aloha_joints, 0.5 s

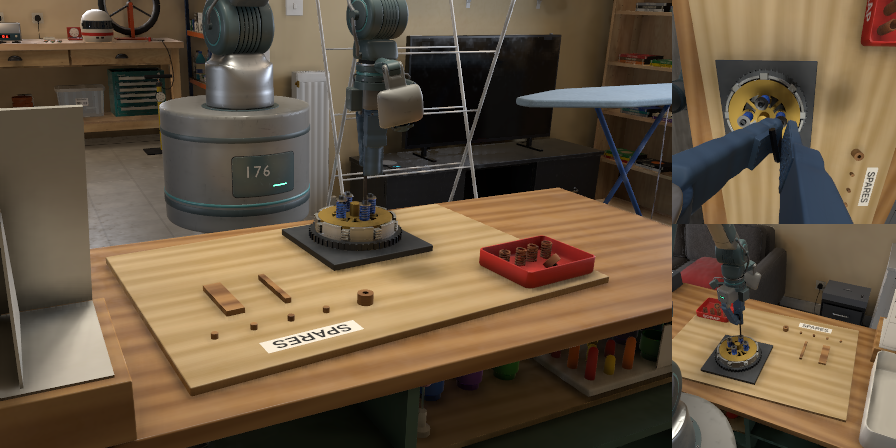R joints -5 32 114 0 34 111, 525 42 160, 0 0 -100, 96 -28 0, 4. Torso joints 249. Base. Camera 1462 -563 431, -82 47 -32, 49 87 1
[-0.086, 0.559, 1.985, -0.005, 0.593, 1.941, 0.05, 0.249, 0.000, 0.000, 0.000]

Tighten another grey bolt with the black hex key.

[-0.082, 0.563, 1.977, -0.007, 0.599, 2.288, 0.00, 0.249, 0.000, 0.000, 0.000]
